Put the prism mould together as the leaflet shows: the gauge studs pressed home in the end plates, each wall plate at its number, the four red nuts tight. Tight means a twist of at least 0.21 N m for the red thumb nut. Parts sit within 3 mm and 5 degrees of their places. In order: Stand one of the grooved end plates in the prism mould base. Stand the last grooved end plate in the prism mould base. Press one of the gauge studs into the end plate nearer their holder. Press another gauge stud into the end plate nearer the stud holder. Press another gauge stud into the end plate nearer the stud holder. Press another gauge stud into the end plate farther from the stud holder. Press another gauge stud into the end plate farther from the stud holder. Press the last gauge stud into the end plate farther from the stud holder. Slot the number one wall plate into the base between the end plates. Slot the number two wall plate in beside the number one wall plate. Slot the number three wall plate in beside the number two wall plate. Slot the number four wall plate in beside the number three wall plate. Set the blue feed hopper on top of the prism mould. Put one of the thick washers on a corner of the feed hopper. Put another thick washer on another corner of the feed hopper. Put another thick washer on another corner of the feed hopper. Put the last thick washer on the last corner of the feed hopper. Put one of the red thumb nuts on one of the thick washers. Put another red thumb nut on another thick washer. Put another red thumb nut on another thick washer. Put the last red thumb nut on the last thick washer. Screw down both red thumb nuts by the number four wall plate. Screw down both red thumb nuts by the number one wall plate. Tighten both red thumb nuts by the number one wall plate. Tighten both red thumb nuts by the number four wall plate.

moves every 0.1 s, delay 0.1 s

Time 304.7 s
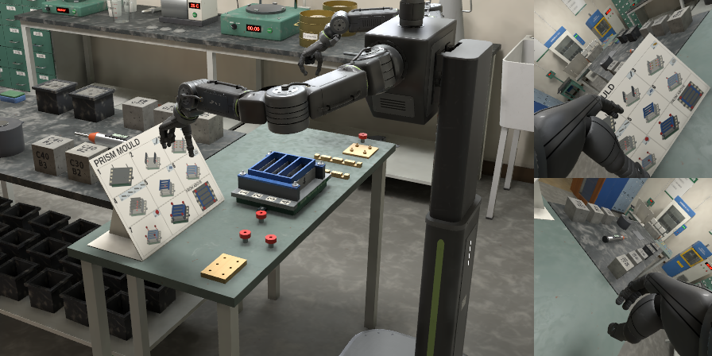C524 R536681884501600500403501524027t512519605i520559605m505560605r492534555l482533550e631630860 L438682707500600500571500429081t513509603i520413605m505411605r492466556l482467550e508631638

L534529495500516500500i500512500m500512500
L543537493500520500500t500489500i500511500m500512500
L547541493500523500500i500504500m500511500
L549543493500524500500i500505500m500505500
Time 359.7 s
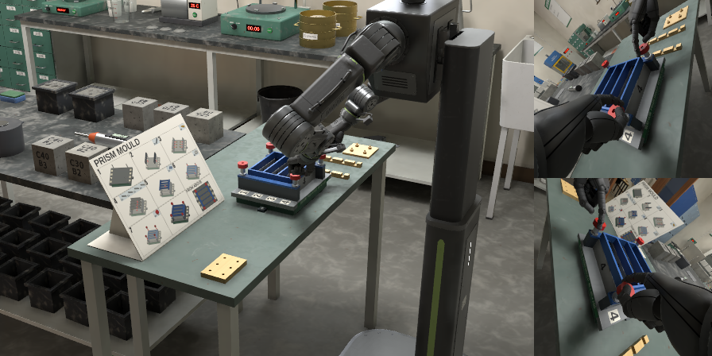C524 R548722796500600502401500484000t527566579i529600598m505534554r492532549l481531546e631659843 L523722740498600500539501408000t527434580i530404600m504466554r492468549l481469546e509649652

R508498512i494495503 L492499488499500500500i496508503
R511498509i494492504 L489499490
R513498504i495490505 L486500494i493506503
R514499500i498490505 L485500498i493502502
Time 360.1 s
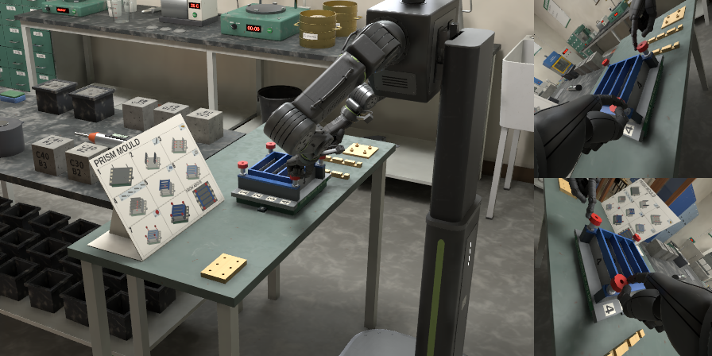C524 R550722800500600502401500484000t527566579i521601598m505534554r492532549l481531546e633656844 L521721736498600499538500408000t527434580i530415603m504466554r492468549l481469546e509646649

R513499495i499490504 L486501503i494499501
R512499492i501493503 L490501506i496496499
R510499488i503493503 L494501509i497494498
R507499486i505495502 L498500511i498492498
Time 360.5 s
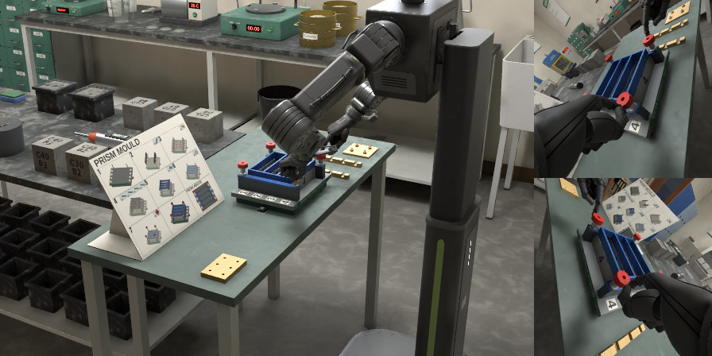C524 R553721800500600502401500485000t527566579i516593601m505534554r492532549l481531546e635656844 L517722737498600499539500408000t527434580i522418605m504466554r492468549l481469546e508645650

R502500484i507497501 L501501513i500491497
R497501485i507500500 L505501513i500490497
R493501488i505502500e490509496 L509500512i502491497
R490501492i505504499 L513500509i504493498
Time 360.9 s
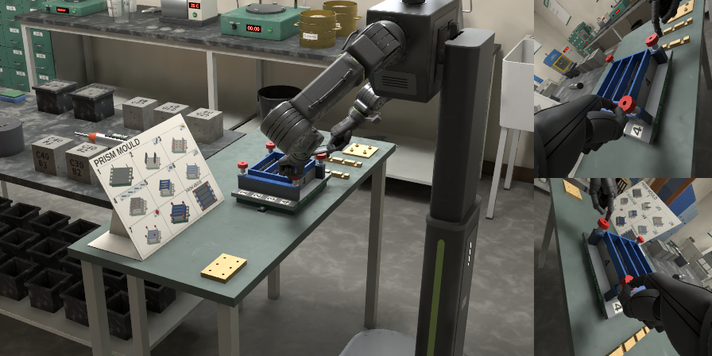C524 R555722795500600502401500485000t527566579i521583604m505534554r492532549l481531546e635658842 L516722740498600499540500408000t527434580i517413603m504466554r492468549l481469546e507647653

R489500497i504505499 L516499506i506494498
R488501500i503507498 L518498501i507497499
R489501505i502508498 L517498496i507501500
R490501508i500509497 L514499492i505503501
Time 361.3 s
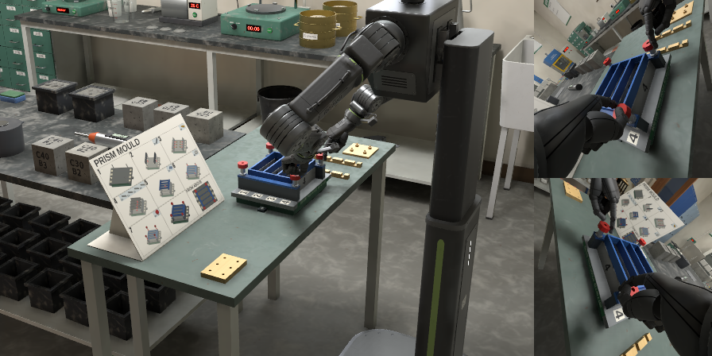C524 R551722793500600502401500484000t527566579i528583605m505534554r492532549l481531546e631661841 L520722743498600499540500408000t527434580i521399598m504466554r492468549l481469546e508650655

R492500512i498509497 L509499489i505504502
R494500515i496509497 L505499487i504506503
R499499516i494507498 L501499486
R504498516i492503499 L497499486i500509504
